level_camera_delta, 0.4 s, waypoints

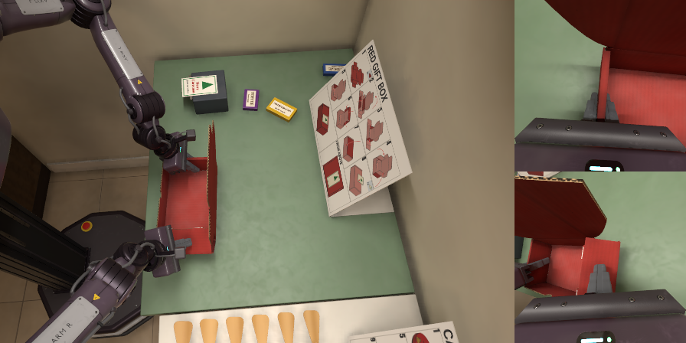R -188 960 280, 41 80 43, 23 37 -90, 0. L -196 1033 540, 43 90 2, 4 0 -100, 9. Base. Camera 1055, 0 89 45, 100 0 0

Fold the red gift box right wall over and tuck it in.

R500504495500500500540 L502510500500499495498 B500500500
